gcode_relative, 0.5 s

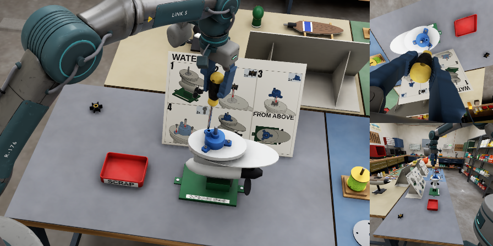R 655 -238 368, 1 -1 -100, 21 98 -1, 31. Base. Camera -182 -582 1192, 61 30 -73, 47 -88 3

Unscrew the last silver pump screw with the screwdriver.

G91 G1 X-3.7 Y1.1 Z0.0 A0.3 B0.1 C25.4 S0.0
